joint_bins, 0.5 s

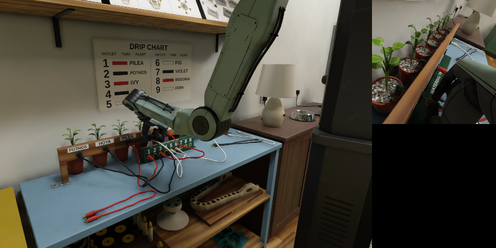R joints 3 15 85 -38 -91 99, 615 -164 881, 25 -5 -97, -20 -98 -1, 0, tips 24 42 128, 24 68 131, 8 54 76, -13 52 67. Torso joints 744. Base. Camera -109 573 1263, 56 -78 -28, -81 -59 1

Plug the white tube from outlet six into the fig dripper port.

128 131 124 128 129 129 0 129 133 125 130 122 124 128 128 128 128 128 128 128 128 128 128
